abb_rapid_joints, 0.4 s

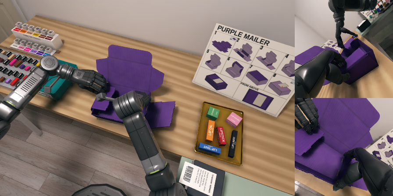R joints 34 16 -39 106 12 -91 39, 490 -86 90, -2 0 -100, 100 5 -2, 96, tips 15 -12 123, 21 102 125, 4 107 126, -13 107 121, -27 102 103. L joints 36 21 -20 70 91 -75 -82, 530 107 77, 18 -46 -87, -3 88 -47, 29, tips 15 -25 125, 21 -69 126, 4 -68 126, -12 -69 122, -28 -71 109. Torso joints 335. Base. Camera 132 -252 754, 54 18 -83, 34 -94 2
T_ROB_R: MoveAbsJ [33.8,16.4,-39.0,105.6,12.3,-91.5,38.9], vmax, fine, tool0;
T_ROB_R: g_MoveTo 96.0;
T_ROB_R: Set_thumb [14.8,-12.4,122.9];
T_ROB_R: Set_index [21.0,101.9,125.4];
T_ROB_R: Set_middle [4.1,106.7,125.6];
T_ROB_R: Set_ring [-12.6,106.9,121.4];
T_ROB_R: Set_little [-27.3,102.2,103.4];
T_ROB_L: MoveAbsJ [35.8,21.0,-20.0,69.8,90.6,-75.0,-82.4], vmax, fine, tool0;
T_ROB_L: g_MoveTo 28.7;
T_ROB_L: Set_thumb [14.9,-25.2,124.5];
T_ROB_L: Set_index [21.1,-69.5,125.7];
T_ROB_L: Set_middle [3.9,-68.4,125.6];
T_ROB_L: Set_ring [-12.0,-68.7,121.8];
T_ROB_L: Set_little [-27.8,-71.3,109.3];
Set_torso [334.8];
Set_base [0.0,0.0,0.0];

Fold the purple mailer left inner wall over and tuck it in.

T_ROB_R: MoveAbsJ [34.0,20.9,-37.3,104.8,20.8,-84.6,29.2], vmax, fine, tool0;
T_ROB_R: Set_thumb [14.8,-12.5,123.1];
T_ROB_R: Set_index [21.2,105.7,123.9];
T_ROB_R: Set_middle [4.1,106.7,125.2];
T_ROB_R: Set_ring [-12.5,106.7,121.4];
T_ROB_R: Set_little [-27.9,104.4,101.8];
T_ROB_L: MoveAbsJ [35.7,21.1,-20.1,69.6,90.4,-75.0,-82.7], vmax, fine, tool0;
T_ROB_L: g_MoveTo 25.2;
T_ROB_L: Set_thumb [15.2,-25.3,124.6];
T_ROB_L: Set_index [21.1,-61.5,123.6];
T_ROB_L: Set_middle [3.9,-68.2,125.3];
T_ROB_L: Set_little [-27.7,-70.7,109.3];
